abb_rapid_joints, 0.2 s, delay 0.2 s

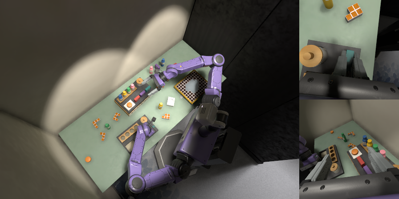R joints 132 72 60 126 110 33 -15, 498 -117 259, 48 75 -45, 80 -58 -11, 94. L joints 122 48 54 130 107 57 -64, 343 63 68, -16 -43 -89, -94 35 0, 17. Torso joints 705. Base. Camera 264 386 1444, 14 -34 -93, -87 -48 5
T_ROB_R: MoveAbsJ [132.4,72.1,59.8,125.9,109.8,33.3,-14.9], vmax, fine, tool0;
T_ROB_R: g_MoveTo 94.0;
T_ROB_L: MoveAbsJ [122.2,48.2,54.3,129.9,107.1,56.7,-64.1], vmax, fine, tool0;
T_ROB_L: g_MoveTo 17.1;
Set_torso [704.6];
Set_base [0.0,0.0,0.0];

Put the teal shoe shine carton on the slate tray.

T_ROB_L: MoveAbsJ [121.0,47.6,53.6,129.7,106.0,55.0,-63.5], vmax, fine, tool0;
T_ROB_L: g_MoveTo 14.6;
